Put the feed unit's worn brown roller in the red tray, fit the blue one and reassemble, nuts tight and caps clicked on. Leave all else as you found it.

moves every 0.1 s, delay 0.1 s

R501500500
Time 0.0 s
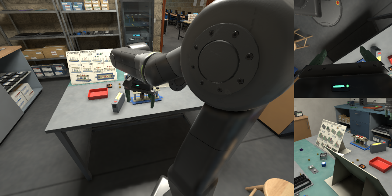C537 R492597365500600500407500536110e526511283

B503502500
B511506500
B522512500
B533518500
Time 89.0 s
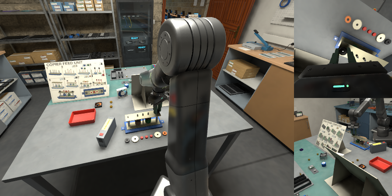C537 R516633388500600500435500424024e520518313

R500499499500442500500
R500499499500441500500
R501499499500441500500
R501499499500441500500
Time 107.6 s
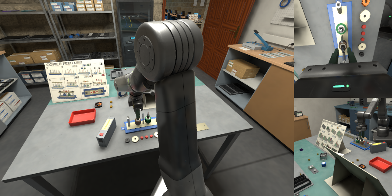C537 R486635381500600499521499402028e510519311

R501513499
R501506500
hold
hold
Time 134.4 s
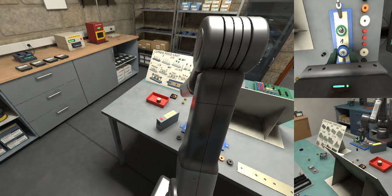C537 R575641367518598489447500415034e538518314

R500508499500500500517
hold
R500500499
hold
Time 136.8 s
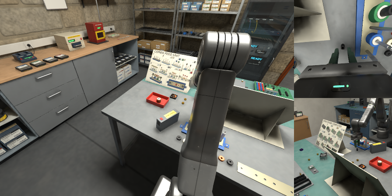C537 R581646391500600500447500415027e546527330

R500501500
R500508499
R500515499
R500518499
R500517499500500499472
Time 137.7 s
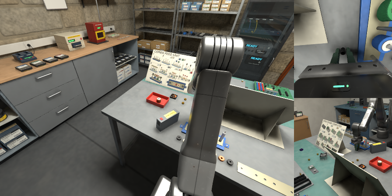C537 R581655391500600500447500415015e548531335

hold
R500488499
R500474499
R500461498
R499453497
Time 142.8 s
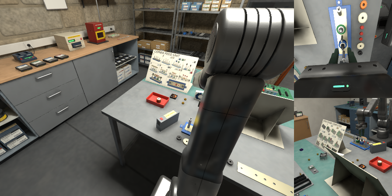C537 R576627366500600500446500416028e539514301

R532497463
R534499460
R535499460
R535499460
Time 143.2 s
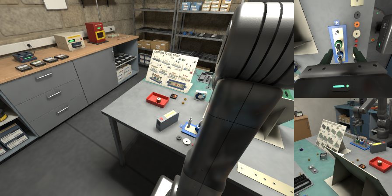C537 R589625351499600500446500416066e540513293

R535500460
R535500460
R535500460
R535501459
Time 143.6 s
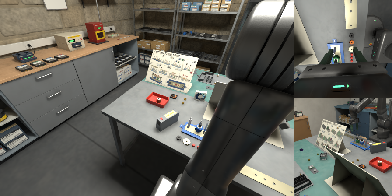C537 R604625334499600500446500416066e543513290

R534501460
R534503461
R533508462500499499500
R528522468
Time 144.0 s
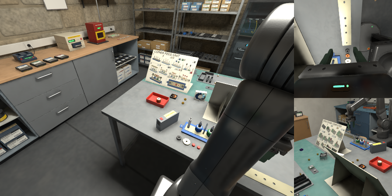C537 R619625317499600501446500416066e549513288

R522535476
R513540486
R506538493
R501530497
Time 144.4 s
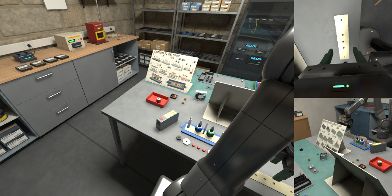C537 R628638306499600501447500415066e562517291

R500520499
R499509499
R499502500
hold
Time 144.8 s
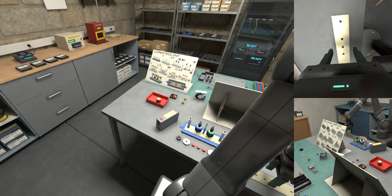C537 R629648305500600501447500415066e569520294

hold
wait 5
R498508500
R498515500
R500518501
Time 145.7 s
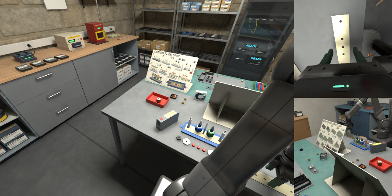C537 R629649305500600500447500415066e570520295

R500516500
R499511500
R498505500
hold
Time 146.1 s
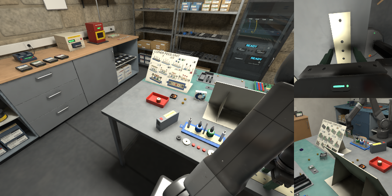C537 R629656305500600500447500415066e575523297

R499500500
R499500500500500500460
R499500500500500500460
R499500500500500500460
R499500499500500500460
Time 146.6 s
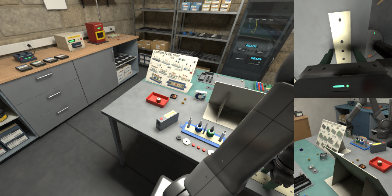C537 R629657305500600500447500415062e575523297

R499500500500500500490
R499500500500500500490
R500500500500500500490
hold
hold
R499500500
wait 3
R499487500
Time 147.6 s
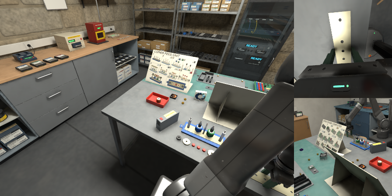C537 R629657305500600500447500415052e575523297

R499473500
R498459501
R497451502
R492448508
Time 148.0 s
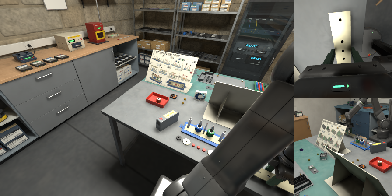C537 R629646305500600500447500415052e567519294

R486452515
R478465526
R471480535
R467492540
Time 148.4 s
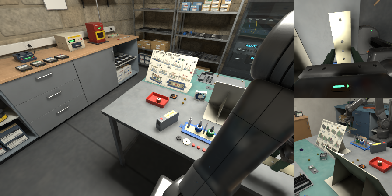C537 R623627312500600500447500415052e552514289

R465497541
R465500542
R465500542
R465500542
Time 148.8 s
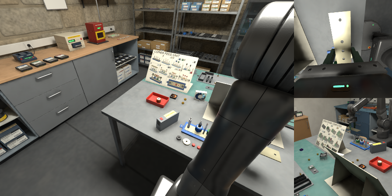C537 R609624330500600500447500415052e544513290

R465500542501501500500
R465501542
R466501541
R469502537
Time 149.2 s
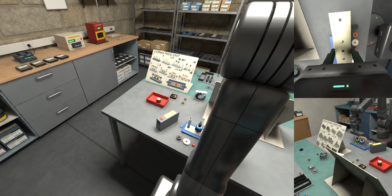C537 R594624348501600500446500416052e541513293

R473504531
R481507522
R489509513
R496507506
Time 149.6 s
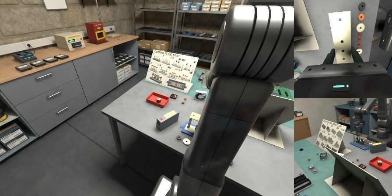C537 R582626361501600500446500416052e540514299

hold
hold
hold
hold
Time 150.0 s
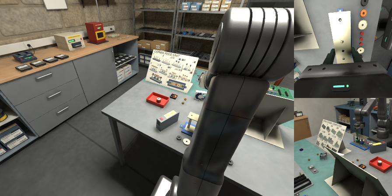C537 R581628363500600500446500416052e540514301

hold
R500499499
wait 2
R500503499
R500506499500499500500
R500507499
R500507499
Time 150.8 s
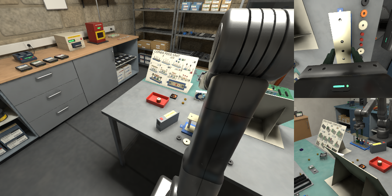C537 R582630363500600500447500415052e541515302

R500507499
R500507499
R500508499
R500507499
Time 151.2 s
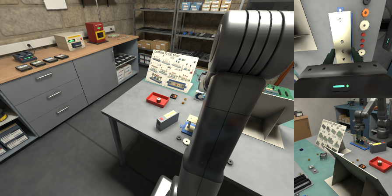C537 R582634363500600500447500415052e541515304

R500504499
hold
hold
R500500499500500500514
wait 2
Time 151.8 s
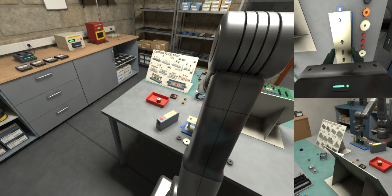C537 R582635363500600500447500415052e542516305

hold
hold
hold
R500492500
R500479500
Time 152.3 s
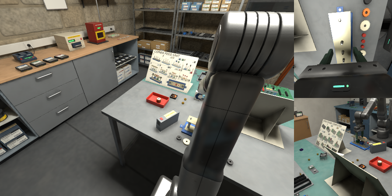C537 R582635363500600500447500415066e542516305

R493474498500500500472
R482479496
R469487495
R456494493
